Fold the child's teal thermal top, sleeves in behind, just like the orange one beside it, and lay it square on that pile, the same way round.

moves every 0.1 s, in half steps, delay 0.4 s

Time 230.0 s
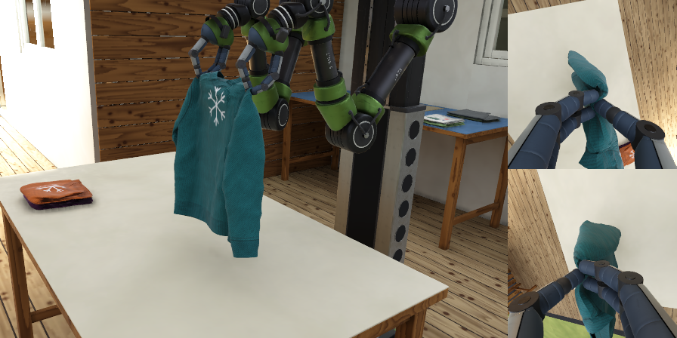C517 R471534571474594477581534548000t500482642i512493643m488495644e516567623 L503534521474594478407470478000t500511644i512499646m488498646e566564557

B463457501
B468462500
B473468500
B479475501
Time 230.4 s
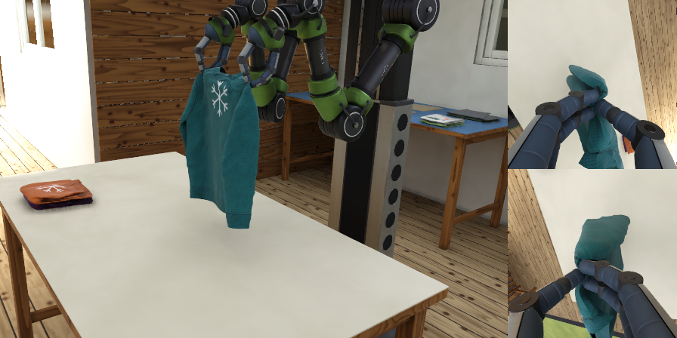C517 R470534597474594477581534548000t500482642i512493643m488495644e515567644 L502534546475594478407470478000t500511644i512499646m488498646e566564579

B486483501
B493492500
hold
hold
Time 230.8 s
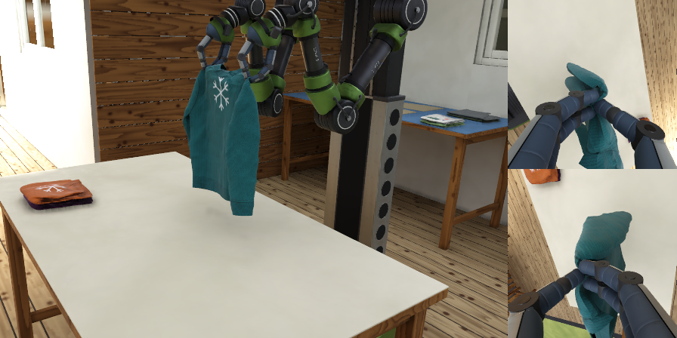C517 R469534617474594476580534549000t500482642i512493643m488495644e514567666 L501534567475594477407470478000t500511644i512499646m488498646e565564601

hold
hold
hold
hold
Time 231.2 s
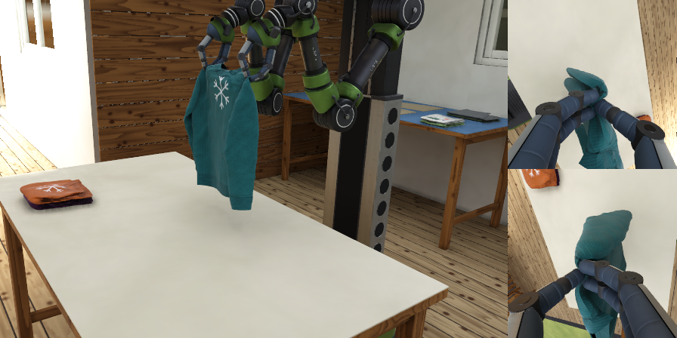C517 R469534620474594477580534549000t500482642i512493643m488495644e514567672 L501535570475594478407470478000t500511644i512499646m488498646e565564607

hold
hold
hold
hold
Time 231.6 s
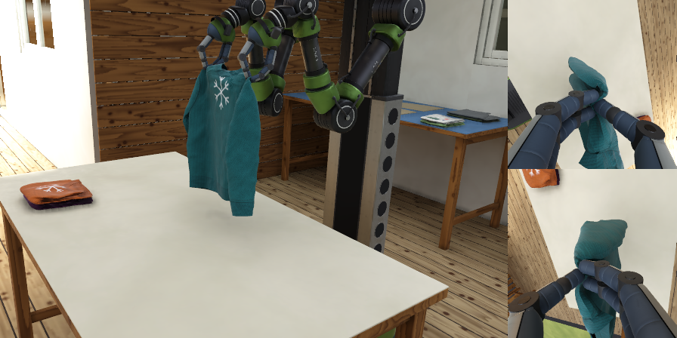C517 R469534621474594477580534549000t500482642i512493643m488495644e514567672 L502534570475594478407470478000t500511644i512499646m488498646e565564607

hold
hold
hold
hold
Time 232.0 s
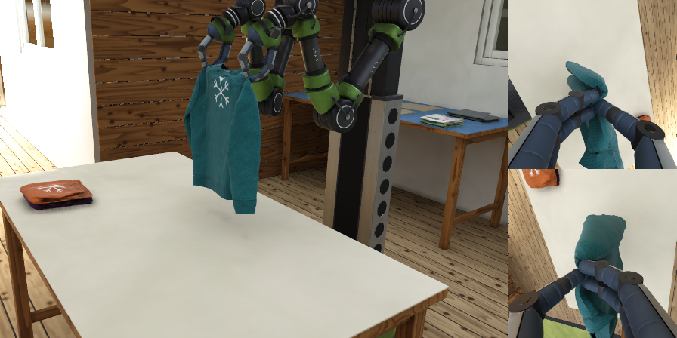C517 R469534620474594477580534549000t500482642i512493643m488495644e514567672 L502535570475594478407470478000t500511644i512499646m488498646e565564607

hold
hold
hold
hold
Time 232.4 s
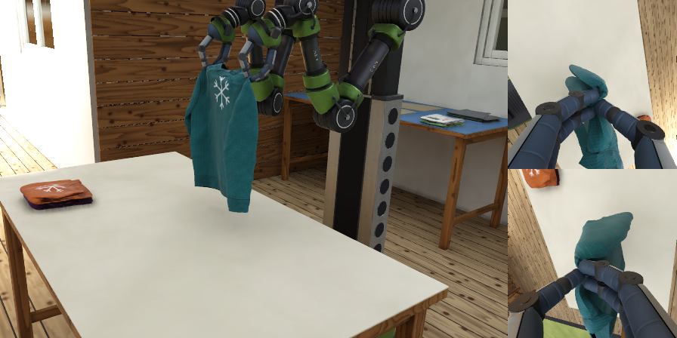C517 R469534620474594477580534549000t500482642i512493643m488495644e514567672 L502534570475594478407470478000t500511644i512499646m488498646e565564607

hold
hold
hold
hold
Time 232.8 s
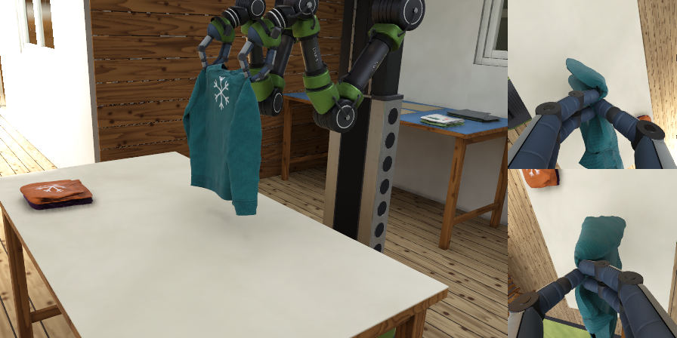C517 R469534620474594477580534549000t500482642i512493643m488495644e514567672 L502535570475594478407470478000t500511644i512499646m488498646e565564607

hold
hold
hold
hold
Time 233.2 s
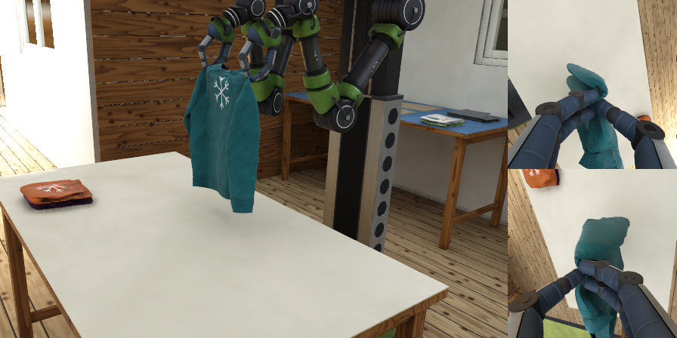C517 R469534620474594477580534549000t500482642i512493643m488495644e514567672 L502534570475594478407470478000t500511644i512499646m488498646e565564607

hold
hold
hold
hold
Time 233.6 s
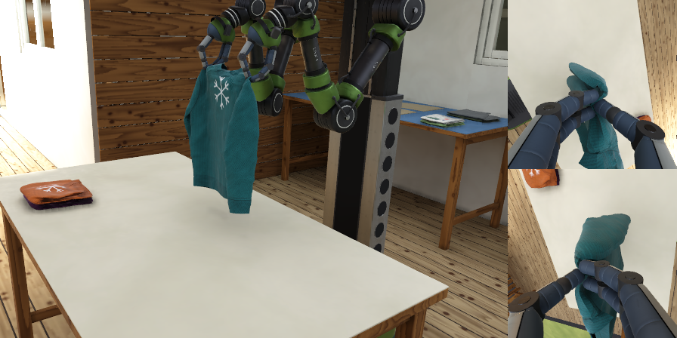C517 R469534620474594477580534549000t500482642i512493643m488495644e514567672 L502535570475594478407470478000t500511644i512499646m488498646e565564607

hold
hold
hold
hold
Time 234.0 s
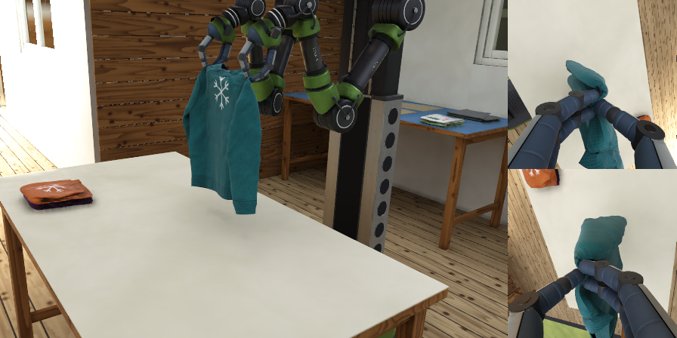C517 R469534620474594477580534549000t500482642i512493643m488495644e514567672 L502534570475594478407470478000t500511644i512499646m488498646e565564607

hold
hold
hold
hold
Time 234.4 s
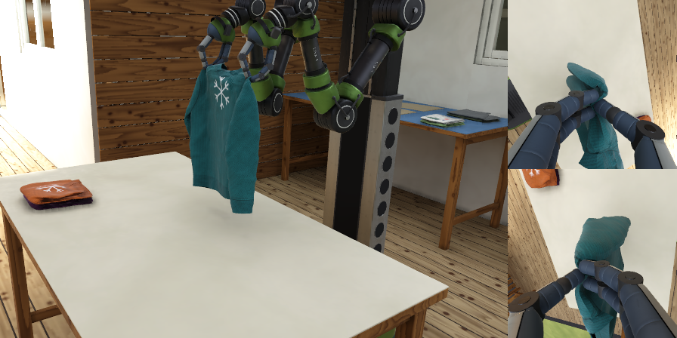C517 R469534620474594477580534549000t500482642i512493643m488495644e514567672 L502534570475594478407470478000t500511644i512499646m488498646e565564607

hold
hold
hold
hold
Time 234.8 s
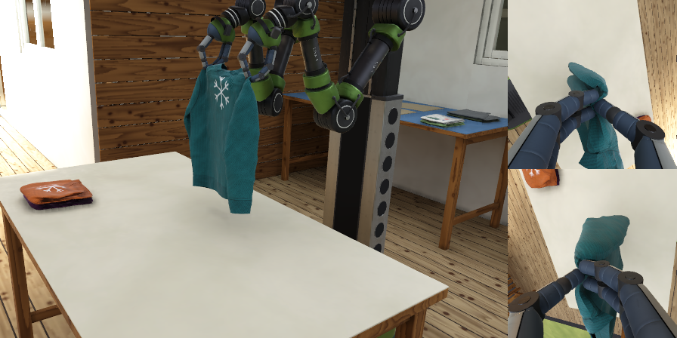C517 R469534620474594477580534549000t500482642i512493643m488495644e514567672 L502534570475594478407470478000t500511644i512499646m488498646e565564607

hold
hold
hold
hold
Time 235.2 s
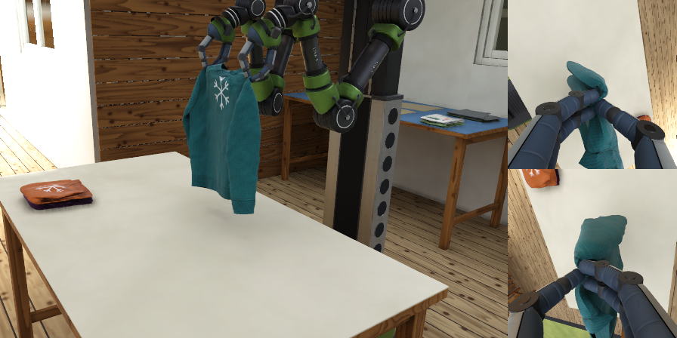C517 R469534620474594477580534549000t500482642i512493643m488495644e514567672 L502534570475594478407470478000t500511644i512499646m488498646e565564607

hold
hold
hold
hold
